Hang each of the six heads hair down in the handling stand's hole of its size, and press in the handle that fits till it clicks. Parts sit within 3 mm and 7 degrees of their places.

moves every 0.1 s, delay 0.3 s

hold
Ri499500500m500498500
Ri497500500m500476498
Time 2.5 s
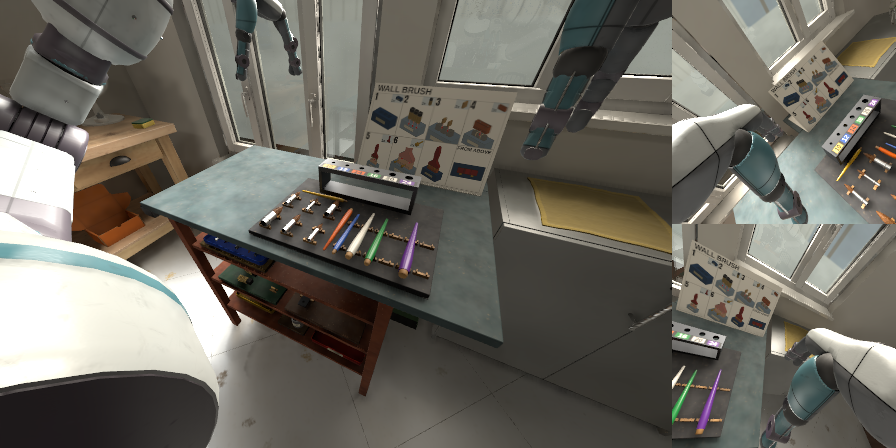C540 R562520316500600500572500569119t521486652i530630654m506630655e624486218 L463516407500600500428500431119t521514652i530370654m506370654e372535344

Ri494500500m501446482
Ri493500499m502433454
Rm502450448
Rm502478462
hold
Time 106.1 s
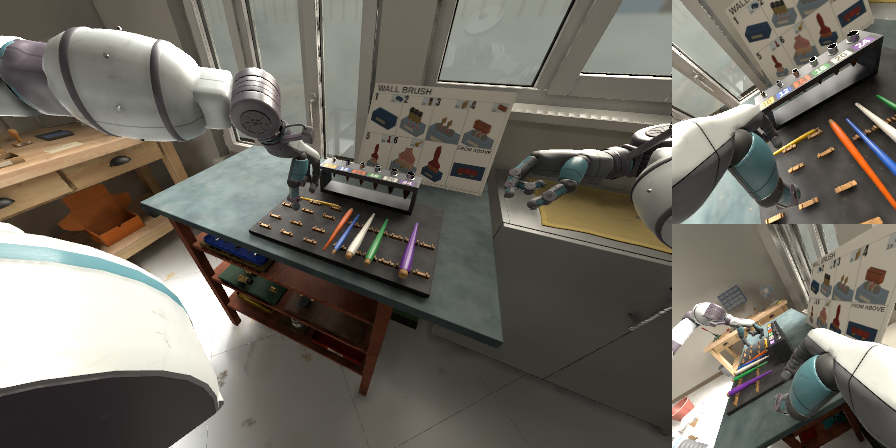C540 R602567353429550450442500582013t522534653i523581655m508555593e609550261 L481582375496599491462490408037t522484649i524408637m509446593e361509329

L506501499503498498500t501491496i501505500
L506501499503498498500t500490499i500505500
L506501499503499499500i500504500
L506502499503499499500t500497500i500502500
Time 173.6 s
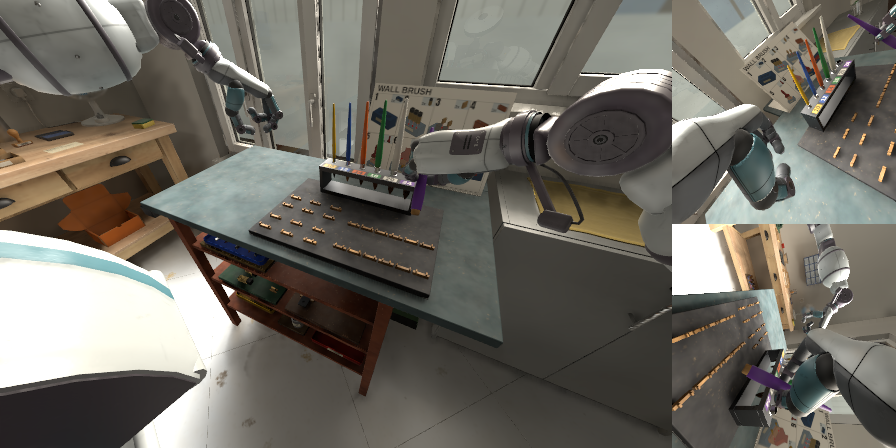C540 R545553355508562578403485521004t521541653i524574655m509556579e632558225 L450551405499600499417499445009t524463633i527422635m509446593e349514313

R506492531527496494500
R505497532525496495500
R504501531523496495500
R504506526516497496500
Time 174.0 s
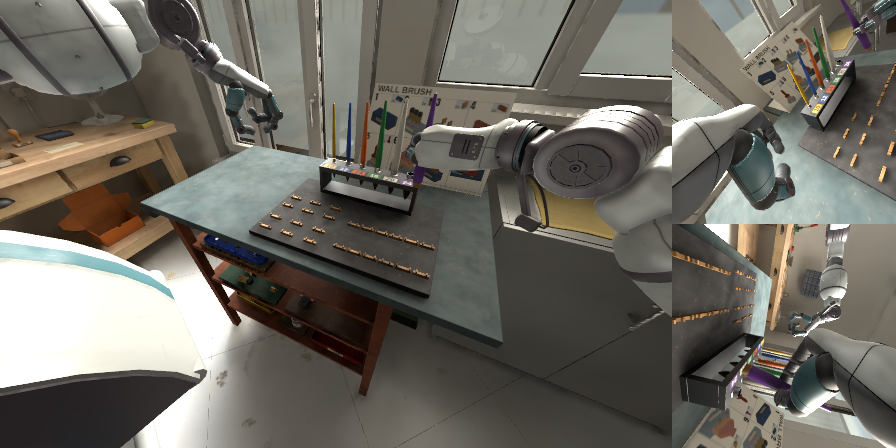C540 R547546368506526596401489509004t521541653i524574655m509556579e629568226 L450551405499600499417499445009t524463633i527422635m509446593e349514314

R503508520509499498500e494506509
R501506511
hold
hold
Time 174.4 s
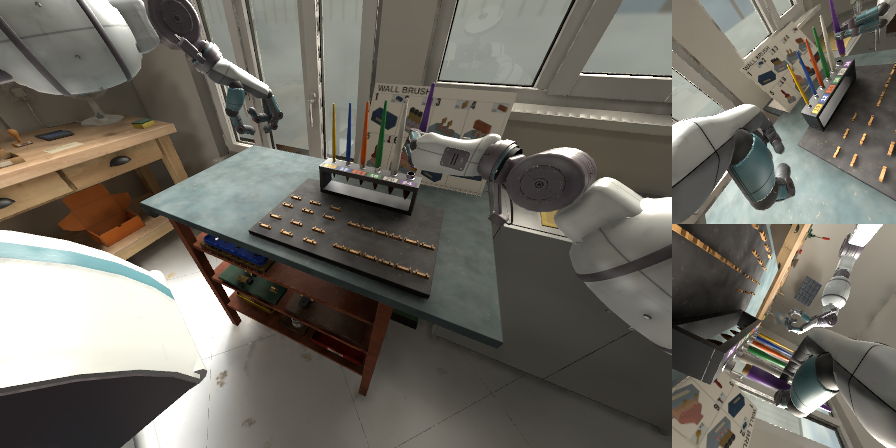C540 R548546379502502600400493502004t521541653i524574655m509556579e626572229 L450551405499600499417499445009t524463633i527422635m509446593e349514313

hold
hold
hold
R500502500
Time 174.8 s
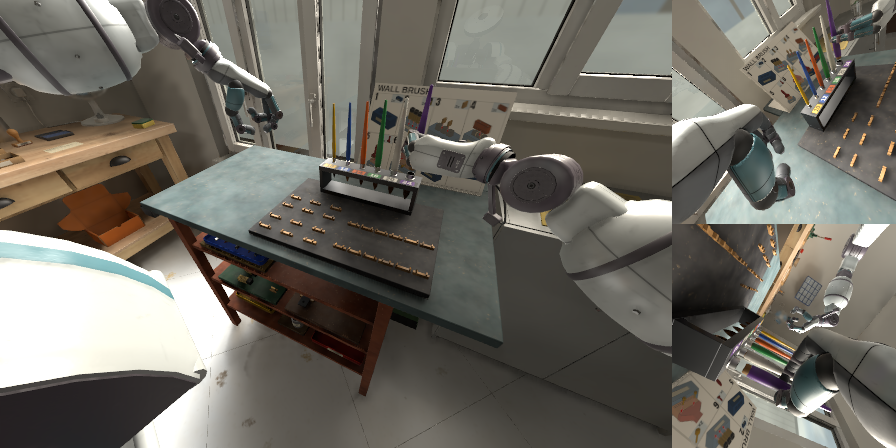C540 R548547380502502600400493502004t521541653i524574655m509556579e626572230 L450551405499600499417499445009t524463633i527422635m509446593e349514313

R500504500
R501505500
R501504500
R500503500
hold
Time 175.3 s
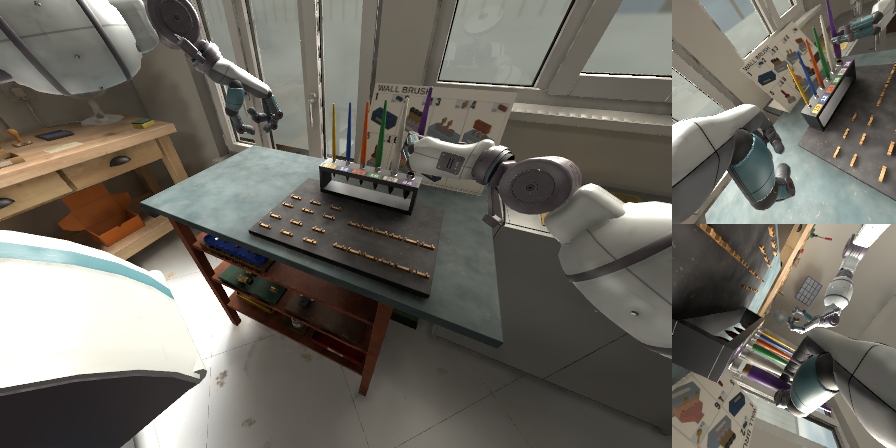C540 R548548380502502600400493502004t521541653i524574655m509556579e626573230 L450551405499600499417499445009t524463633i527422635m509446593e349514313

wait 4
R499500500
R499502500
R500505500
R500507500
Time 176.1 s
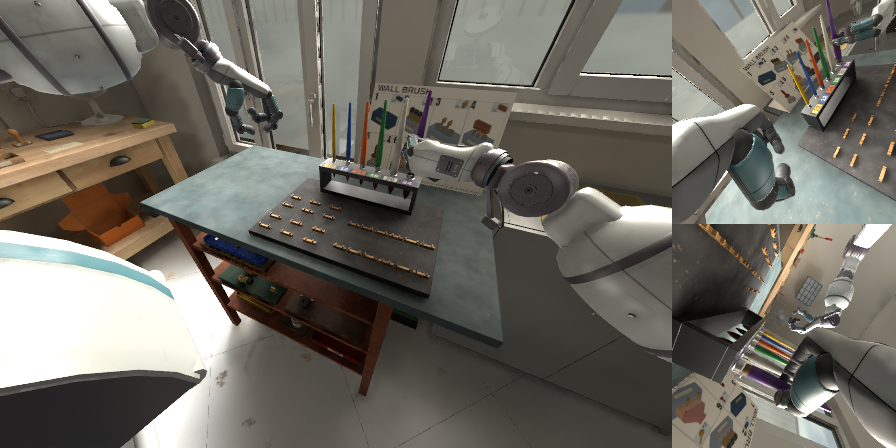C540 R548549380502502600400493502004t521541653i524574655m509556579e626574230 L450551405499600499417499445009t524463633i527422635m509446593e349514313

R500508500
hold
hold
hold
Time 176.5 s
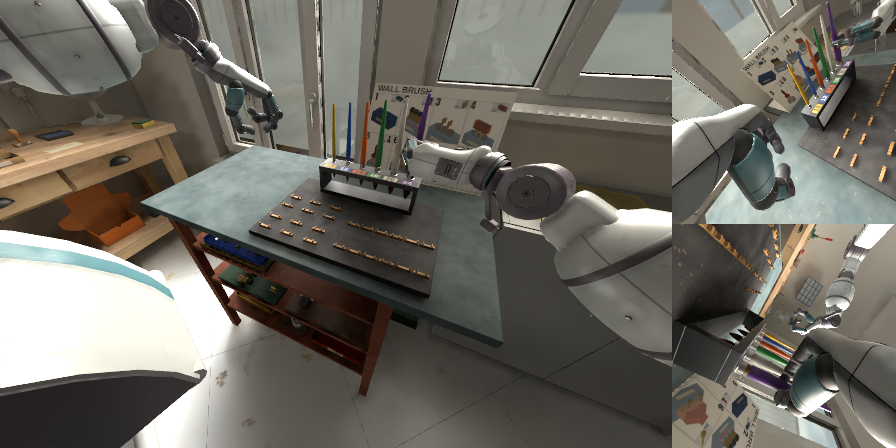C540 R548551380502502600400493502004t521541653i524574655m509556579e625576229 L450551405499600499417499445009t524463633i527422635m509446593e349514313

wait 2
R500501500t501504499i501496499
R500502500t500499500i500499500
Ri500501500
R500502501
Rt501499500i500501500
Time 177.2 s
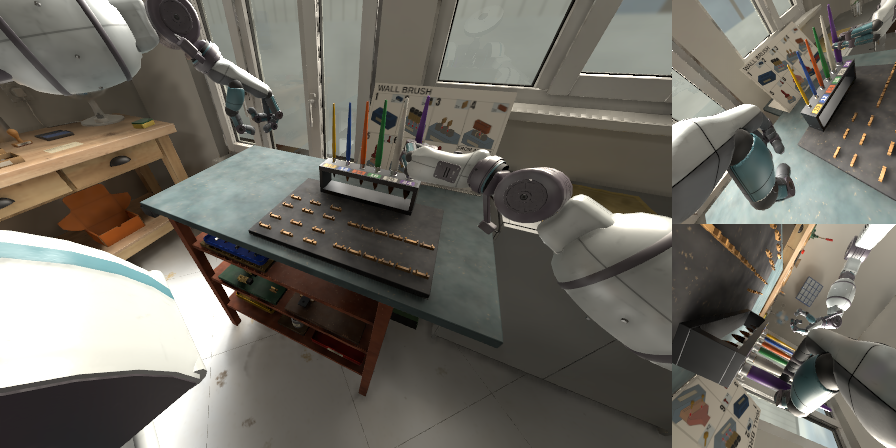C540 R548552380502502600400493502004t521541653i524575655m509556579e625576229 L450551405499600499417499445009t524463633i527422635m509446593e349514313

Ri500501500
Rt500495500i499505500m500500501
Rt500495500i499506500m500501504
Rt500496500m500499508
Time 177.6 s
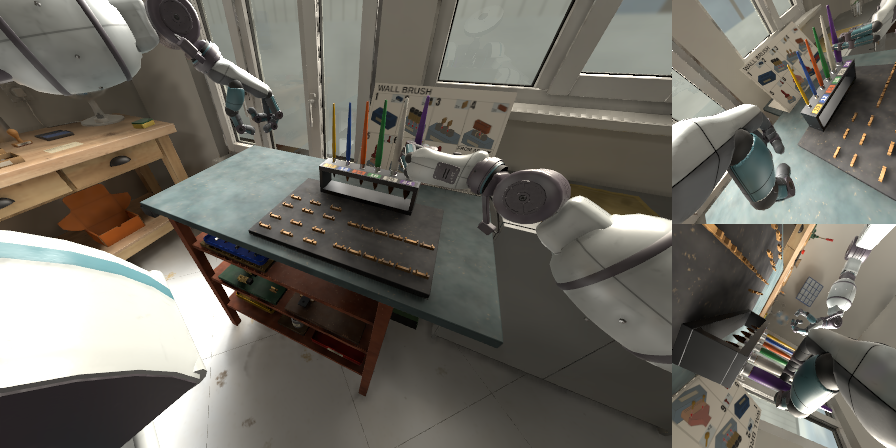C540 R548553380502502600400493502007t521539653i524576655m509556579e625576229 L450551405499600499417499445009t524463633i527422635m509446593e349514313

Rm500496507
Rm500499508
Rm500500506
hold
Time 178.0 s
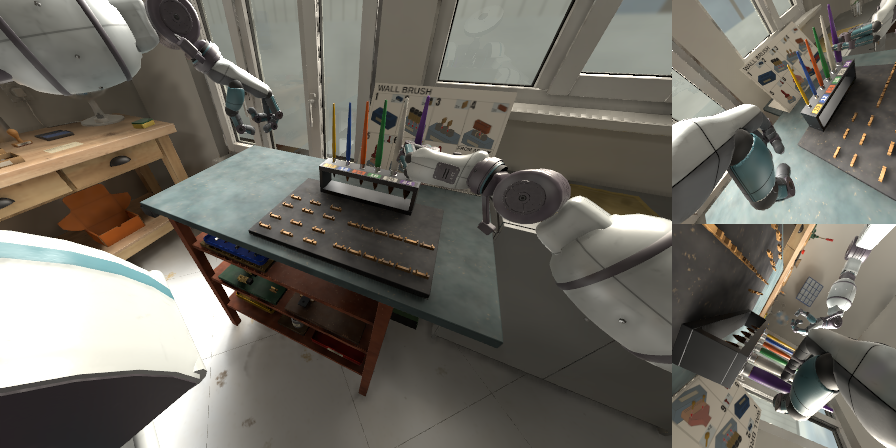C540 R548552380502502600400493502014t521534653i523582655m509555585e625576229 L450551405499600499417499445009t524463633i527422635m509446593e349514313

Rm500500503 Lt508496502i499493504m500500503
Lt536479501i498465511m499496525
Lt555458490i501433505m497453559
Lt552440473i508419485m497388545
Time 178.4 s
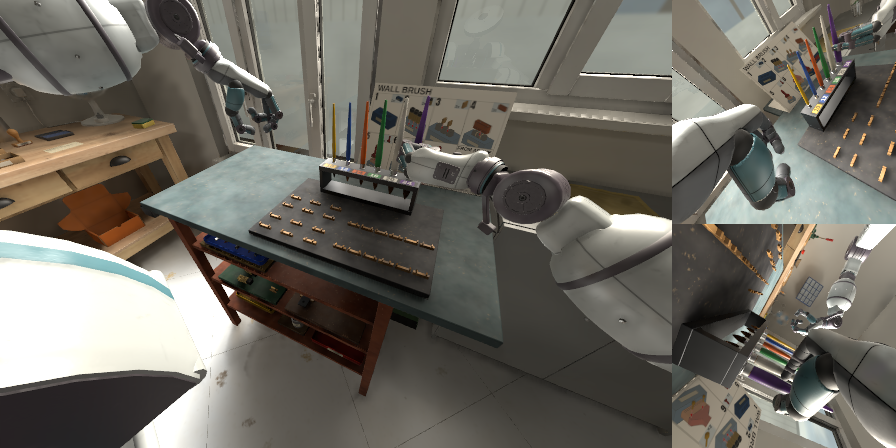C540 R548552380502502600400493502014t521534653i523583655m509554592e625576229 L450551405499600499417499445009t524463633i527421636m509446593e349514313

Lt523433459i511442479m499376510
Lt493446464i510472483
Lt492471477i505490492m501469480
Lt492491493i500504504m500497497
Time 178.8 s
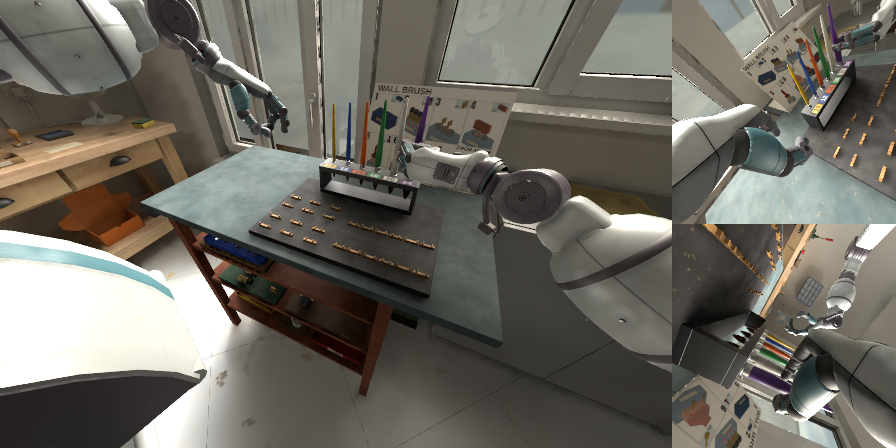C540 R548552380502502600400493502014t521534653i523583655m509554593e625576229 L450551405499600499417499445036t586415621i529345637m505372657e349514313

Lt498512508i491534524m499530516
Lt489530517i489575533m500594514
Lt475547515i492598522m502620470
Lt460554501i498578505m503590444
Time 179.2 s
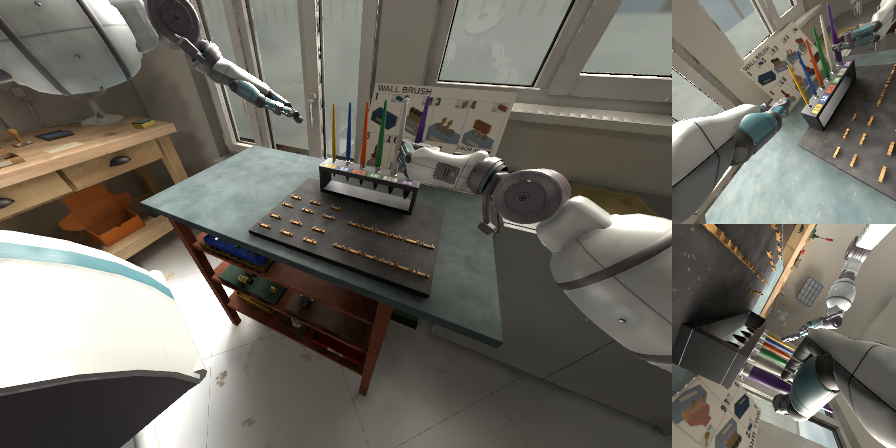C540 R548552380502502600400493502014t521534653i523583655m509554593e625576229 L450551405499600499417499445030t578375592i536331628m506319634e349514313

Lt467540494m503537448
Lt478525492i501514497
Lt490508495i501505499m500501493
Lt497502497i501505498
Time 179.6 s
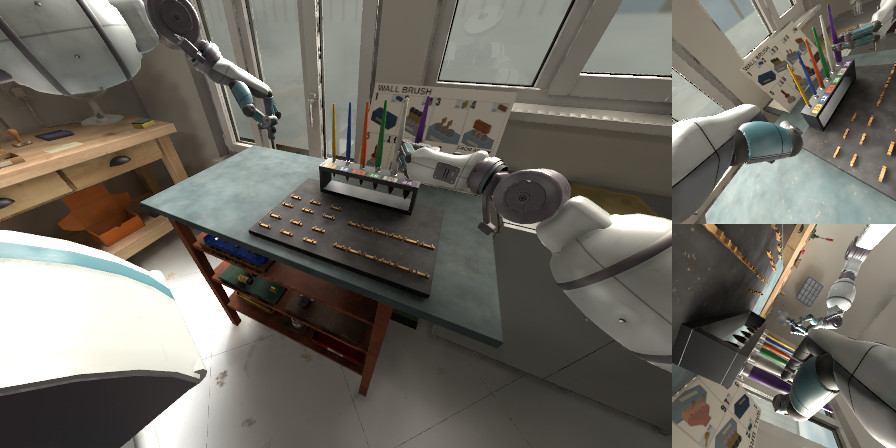C540 R548552380502502600400493502014t521534653i523583655m509554593e625576229 L450551405499600499417499445000t546427607i525432656m508443606e349514313

R500500494 L502493500500500499500t498501498i500503499
R500500487 L504484500i500503499
R501497479500498500500 L512474500501500497500i500501500
R502494474500495500500 L522467500502500494500t499499499i500501500
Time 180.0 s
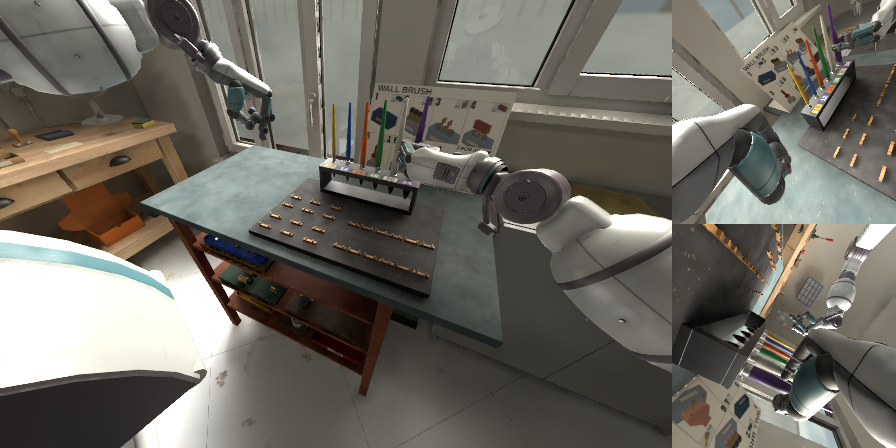C540 R548552380502502600400493502014t521534653i523583655m509554593e625576228 L450551405500600499417499445000t532445601i526438654m508445593e349514314

R505485471500490500500e497526484 L531465500503500492500t499499499
R509475469500484500500e489536491 L538466500503501491500
R510469470500481500500 L544470501503501490500
R510468473500482500500 L546473502503501490500
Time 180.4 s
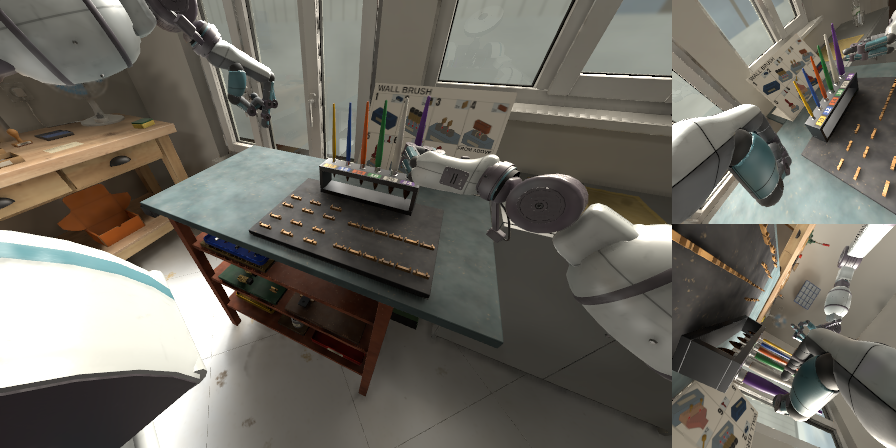C540 R549551371498502600400493498014t521534653i523583655m509554593e627581221 L457539406506600501417506445000t531446600i526439654m508445593e352516318

R508475478500487501500 L548477501503501490500
R505483483501492501500 L549481501503500490500
R503491490501495500500 L548489501502500491500
R501497496 L544497501502500492500
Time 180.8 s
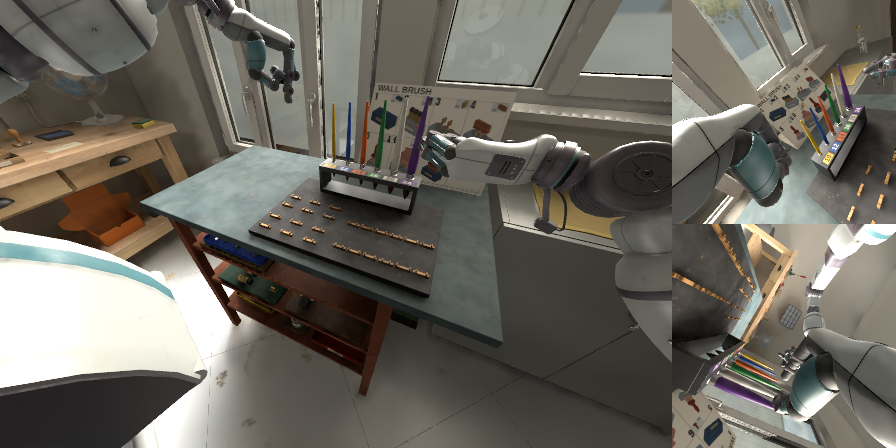C540 R551538358473502596404493474014t521534653i523583655m509554593e624587220 L475526406520598505418519446000t530445600i526440654m508445593e359523330

R500500500 L532506501502500494500
L518512500
L507510499
hold
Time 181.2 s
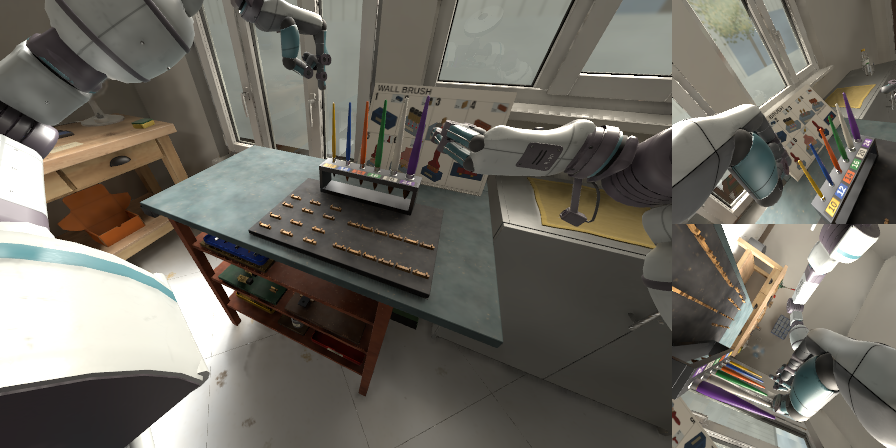C540 R552535354468502595406493468014t521534653i523583655m509554593e624588220 L495522406531595508421530447000t530445600i526440654m508445593e368530341

hold
hold
hold
L499506500
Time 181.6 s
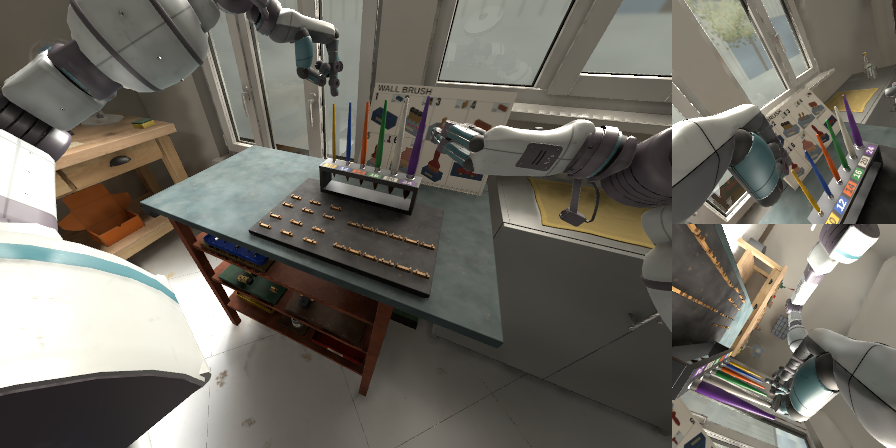C540 R552535354468501595406493468014t521534653i523583655m509554593e624588220 L499525407533594509421532447000t530445600i526440654m508445593e368530341

L499511500
L500512500
L500511500
L501512501
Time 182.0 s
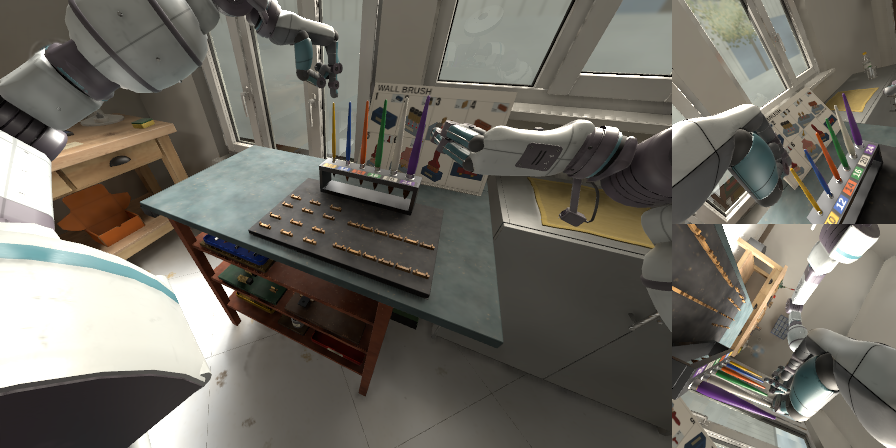C540 R552535354468501595406493468014t521534653i523583655m509554593e624588220 L498528406533594509421532447000t530445600i526440654m508445593e367529339

L502516501
L502520502500501500500
L502523503e497500497
L502524504
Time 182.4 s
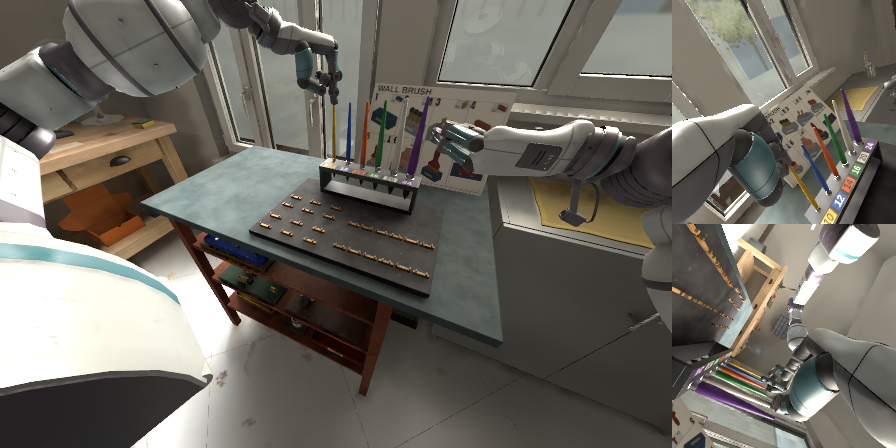C540 R552535354468501595406493468014t521534653i523583655m509554593e624588221 L499530407534594509422533447000t530445600i526440654m508445593e365528338

L503522504i500502499
L503515504
L502506503
L503491501i500501500
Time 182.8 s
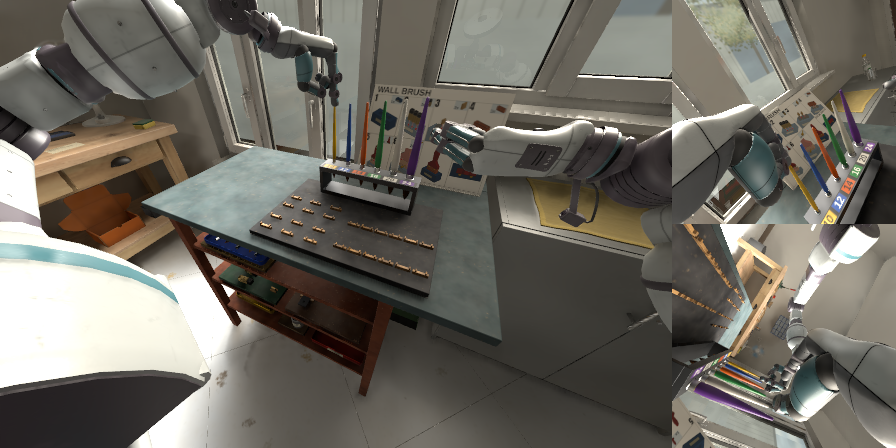C540 R552534355468501595406493468014t521534653i523583655m509554593e624588221 L499531407535593510422535448000t530445600i526439654m508445593e365528338

L505479498
L514480492
L523490488
L523499489
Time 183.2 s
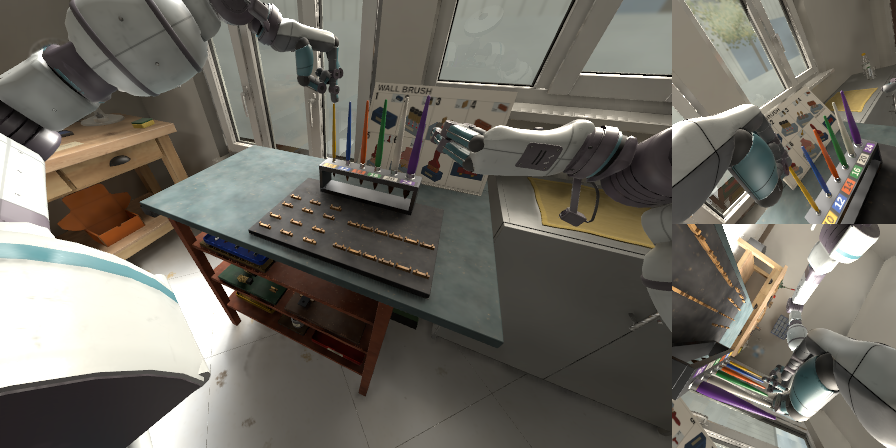C540 R552535354468501595406493468014t521534653i523583655m509554593e624587220 L500526406533594509421533448000t530446600i526440654m508445593e368530340

L516501493
L507500496
L502499498
hold
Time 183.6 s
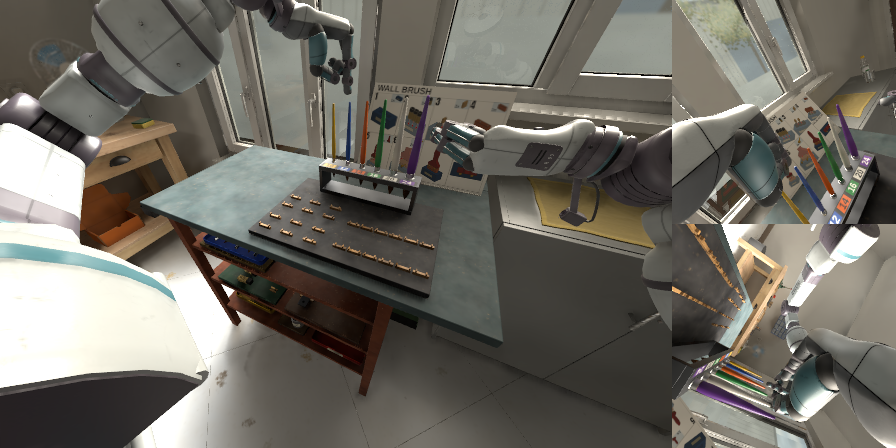C540 R552535354468501595406493468014t521534653i523583655m509554593e624587220 L508524402533594509421533448000t530446600i526440654m508445593e375536347

hold
hold
hold
L500506501
L500511501
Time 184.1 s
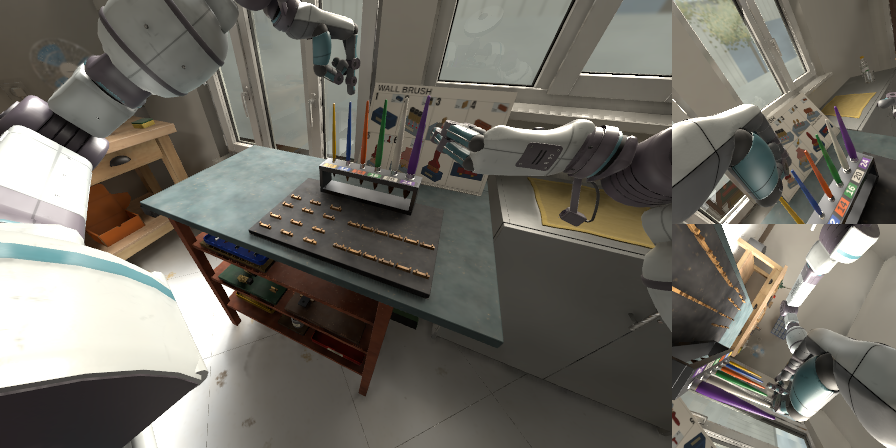C540 R552535354468501595406493468014t521534653i523583655m509554593e624588220 L508524402533594509421533448000t530446600i526440654m508445593e376537348

L500512500
L501511500
L501513501
L502516501
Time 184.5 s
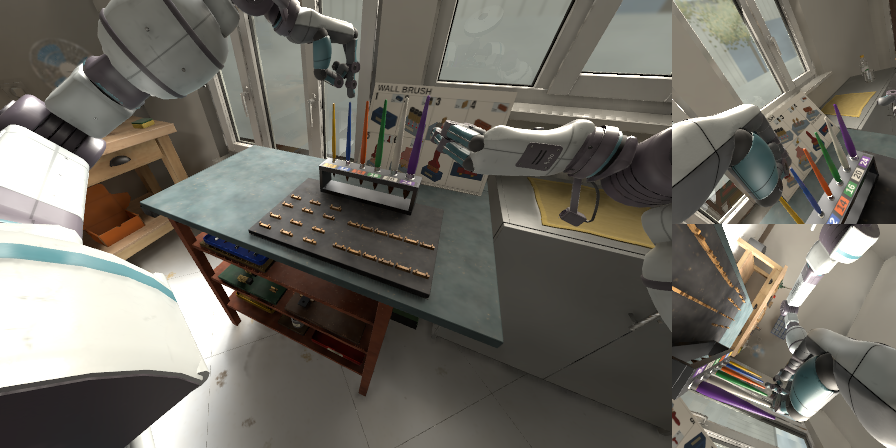C540 R552535354468501595406493468014t521534653i523583655m509554593e624588220 L508527402533594509421533448000t530446600i526440654m508445593e374535346

L502520502
L503523503
L503524503
L503522504
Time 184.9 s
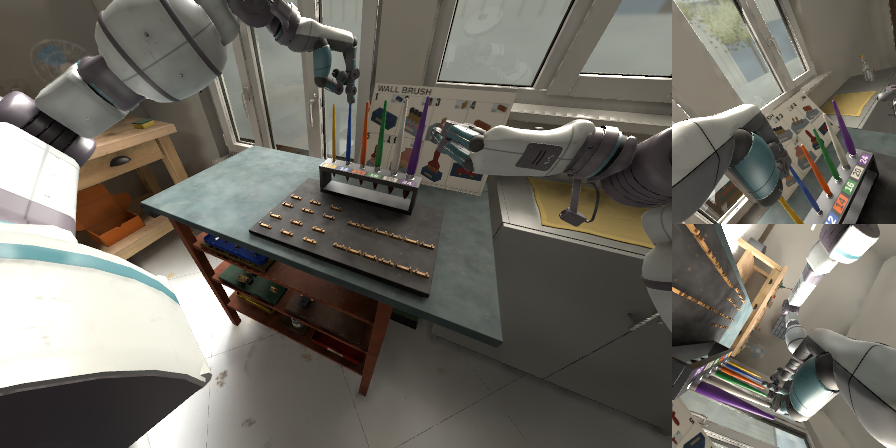C540 R552534354468501595406493468014t521534653i523583655m509554593e624588221 L509529402534593510422534448000t530445600i526440654m508445593e372534346

L503515504i500502499
L503506504
L504492502i500503499
L506479498i500501500e520512517
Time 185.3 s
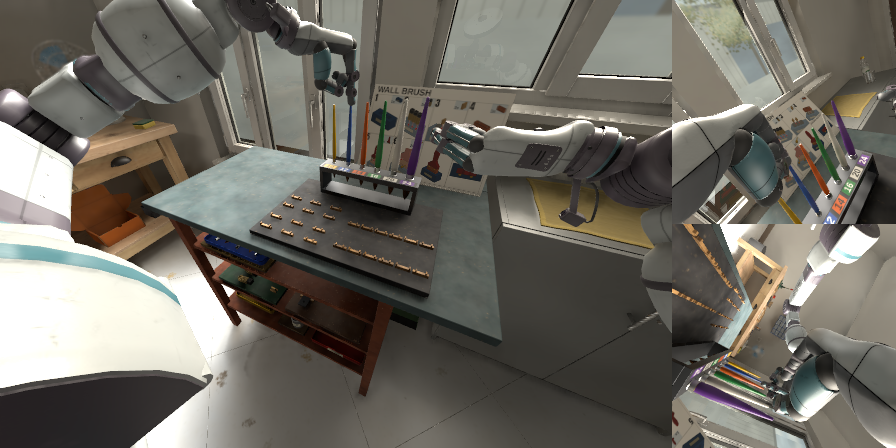C540 R552534355468501595406493468014t521534653i523583655m509554593e624588221 L509529402535593510422535448000t530445600i526439654m508445593e372534346

L514479492e525512519
L522489488e527511519
L522499489
L516502493i500499500
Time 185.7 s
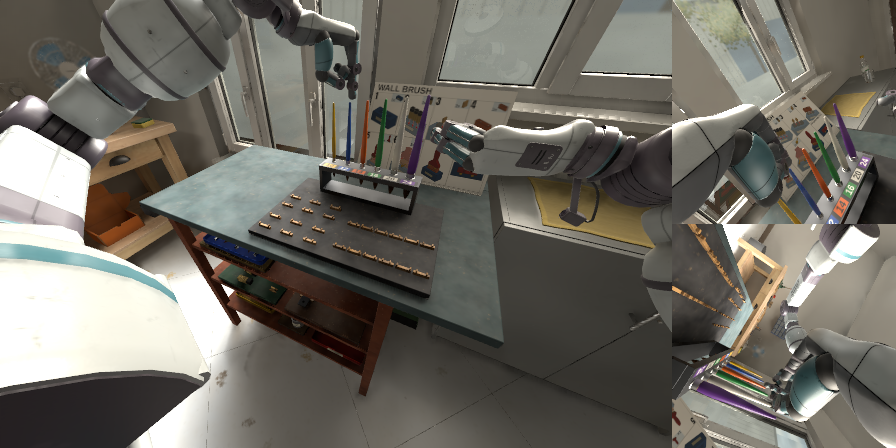C540 R552535354468501595406493468014t521534653i523583655m509554593e624588220 L510523401534594509421533448000t530446600i526441654m508445593e379539350

L508501496
Li500501500
hold
hold
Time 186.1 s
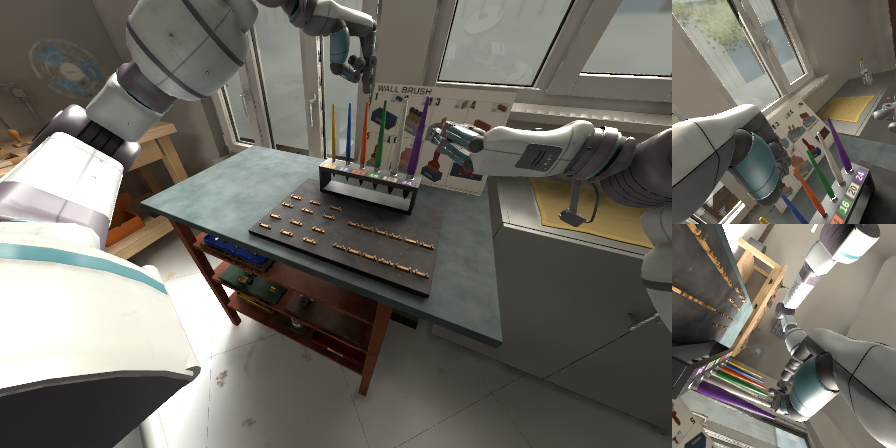C540 R552535354468501595406493468014t521534653i523583655m509554593e624588220 L518523397533594509421533448000t530445600i526441653m508445593e386542355

Li500499500
Li500501500
hold
hold
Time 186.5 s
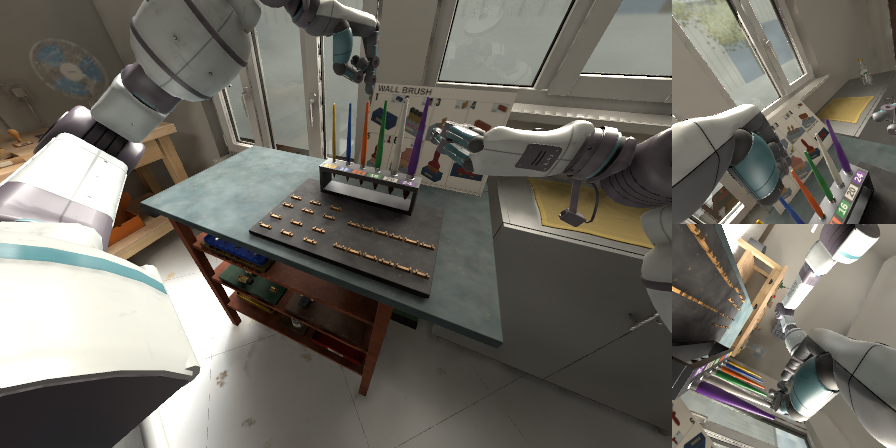C540 R552535354468501595406493468014t521534653i523583655m509554593e624588220 L519522397533594509421533448000t530445600i526441653m508445593e386542355

L500506501
L500511502
L500513502
L500512501
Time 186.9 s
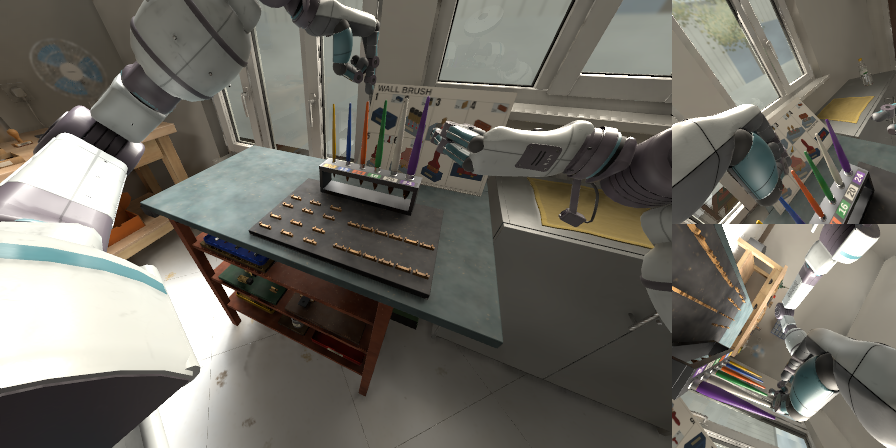C540 R552535354468501595406493468014t521534653i523583655m509554593e624588220 L519523397533594509421533448000t530445600i526441653m508445593e386542355

L501513500
L502516500
L503520502
L503524503
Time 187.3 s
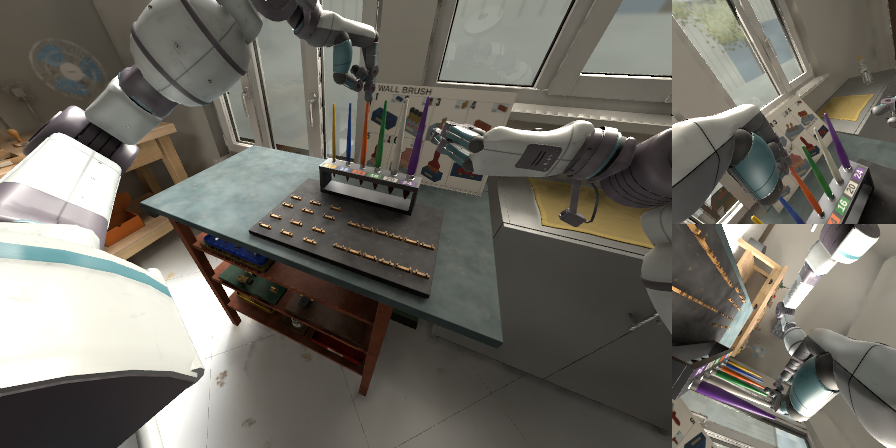C540 R552535354468501595406493468014t521534653i523583655m509554593e624588220 L518527398534594509421533448000t530445600i526441653m508445593e383541353

L503525504
L504517504
L500492500
L498480497
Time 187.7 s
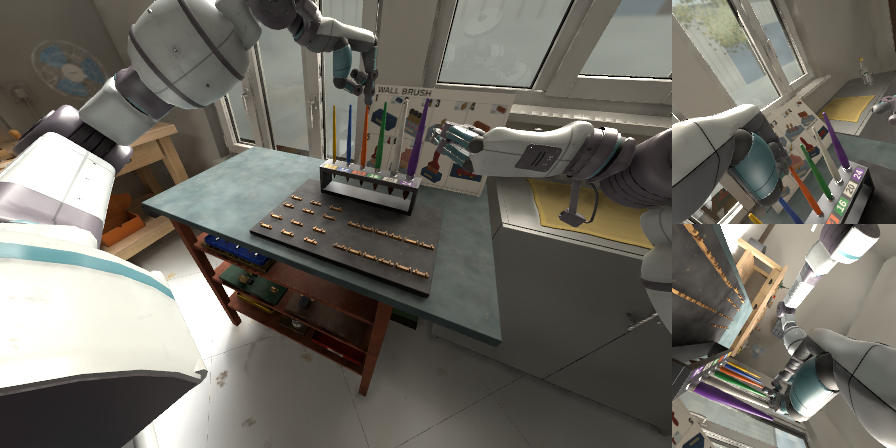C540 R552535354468501595406493468014t521534653i523583655m509554593e624588221 L519532398533594509421533448000t530445600i526441653m508445593e381541352

L499471497
L504469497
L514478494
L523492489
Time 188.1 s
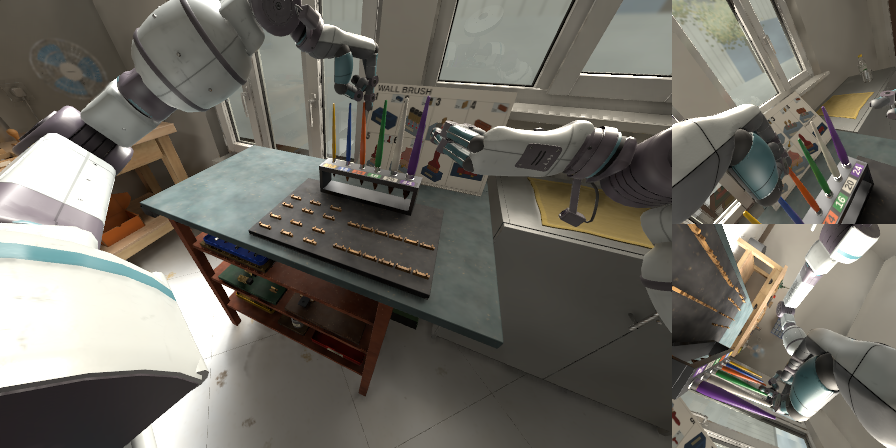C540 R552535354468501595406493468014t521534653i523583655m509554593e624588221 L519529398533594509421533448000t530445600i526441653m508445593e384542354

L522499489
L516501492
L507500496
L502500499
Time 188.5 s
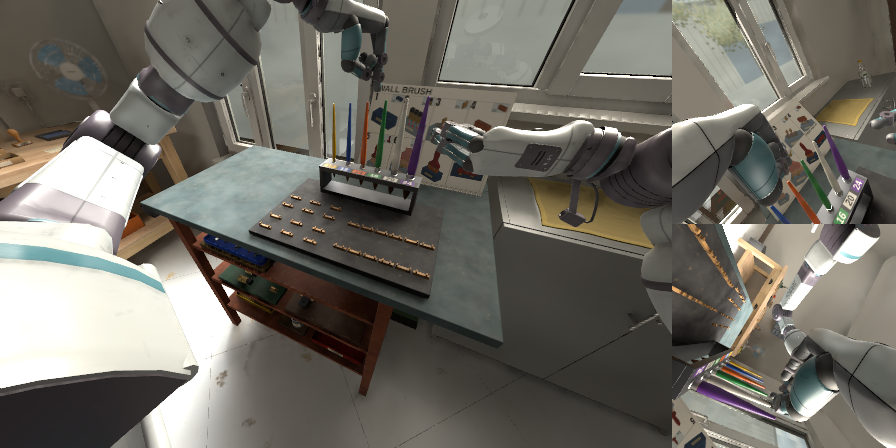C540 R552535354468501595406493468014t521534653i523583655m509554593e624588220 L525521394533594509421533448000t530445600i526441653m508445593e395546360

L500500500
hold
hold
hold
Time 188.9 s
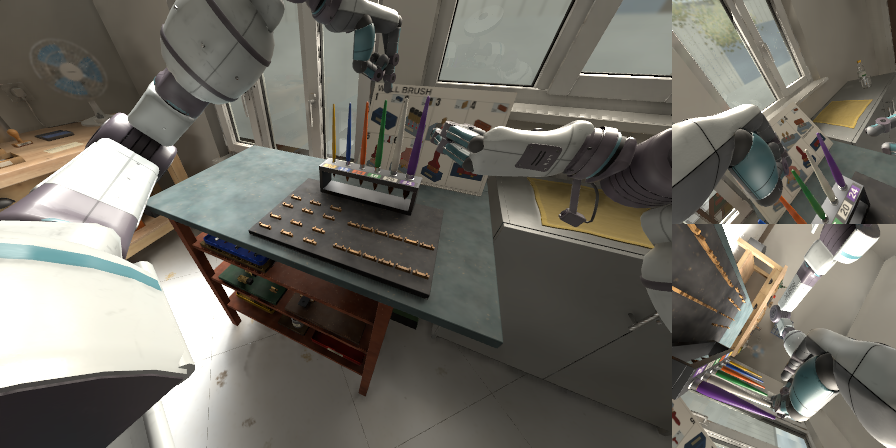C540 R552535354468501595406493468014t521534653i523583655m509554593e624588220 L528521393533594509421533448000t530445600i526441653m508445593e398546361

L499505500e493497497
L499510499
L500512499
L501512500
L501513500
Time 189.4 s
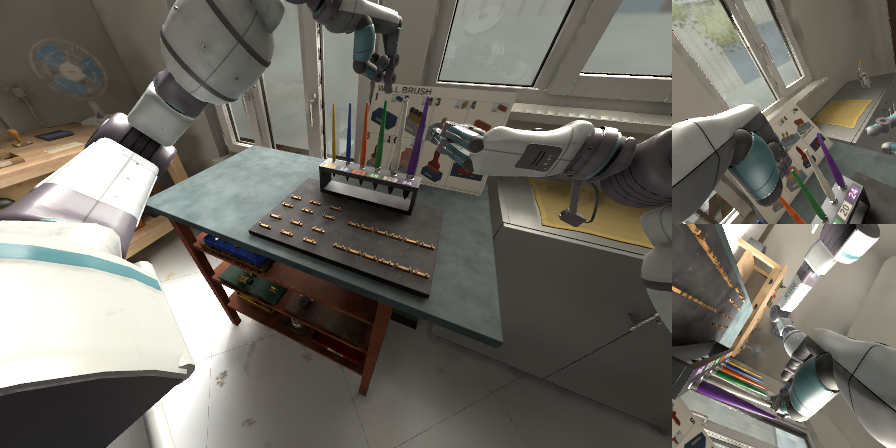C540 R552535354468501595406493468014t521534653i523583655m509554593e624588220 L528522393533594509421533448000t530445600i526441653m508445593e395545360

L502517501
L503520502
L503524503
L504524504
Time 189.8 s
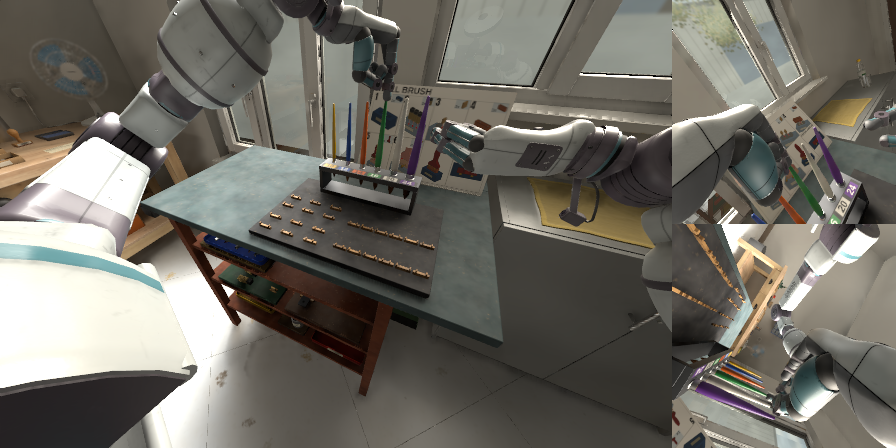C540 R552535354468501595406493468014t521534653i523583655m509554593e624588221 L528525392534594510421534448000t530445600i526441653m508445593e393546359

L504523504i500501500
L504516505
L503506504i500501500
L504491503
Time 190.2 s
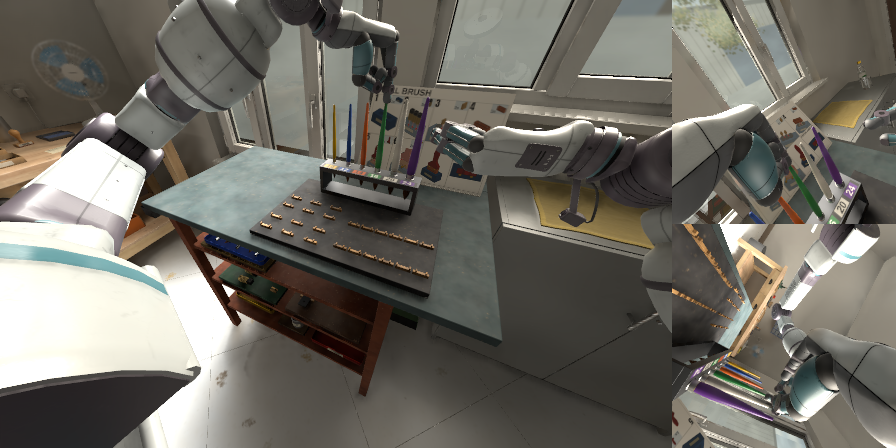C540 R552534355468501595406493468014t521534653i523583655m509554593e624588221 L528526393535593510422535448000t530445600i526440654m508445593e393546360

L506479499
L514480492i500501500
L522489487
L522498489
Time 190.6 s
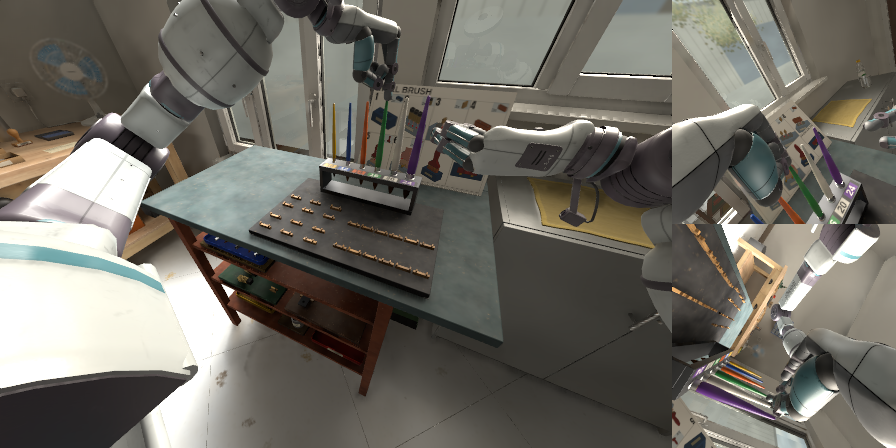C540 R552535354468501595406493468014t521534653i523583655m509554593e624588220 L529523392534594509421533448000t530445600i526440654m508445593e398546361

L517501493i500501500e516501506
L508501497e505498502
Le500498500
hold
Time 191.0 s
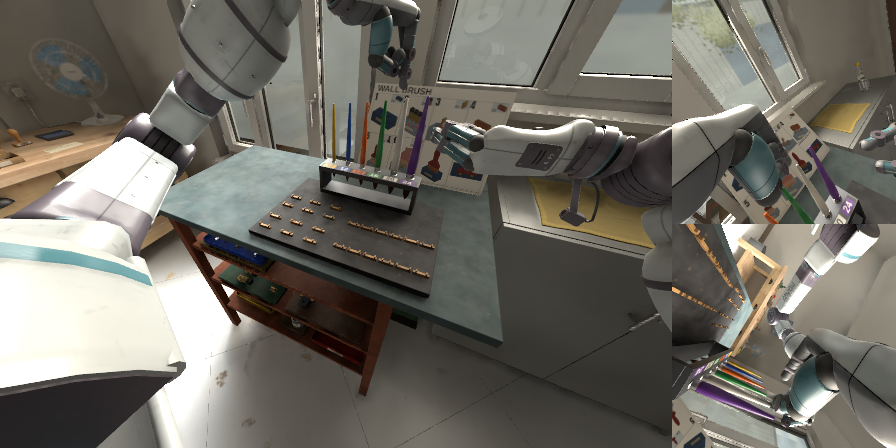C540 R552535354468501595406493468014t521534653i523583655m509554593e624588220 L537519388533594509421533448000t530445600i526440654m508445593e408547366

hold
hold
hold
hold
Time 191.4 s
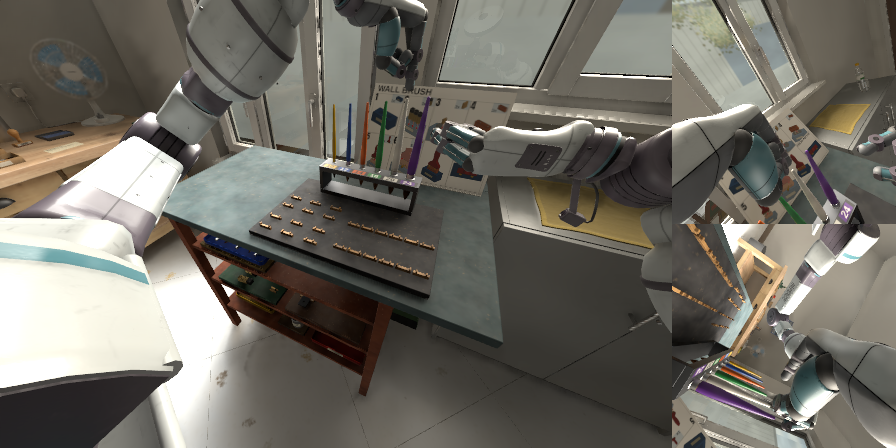C540 R552535354468501595406493468014t521534653i523583655m509554593e624588220 L538519388533594509421533448000t530445600i526440654m508445593e409547366

L500506499
L501511499
L501513500
L501513500
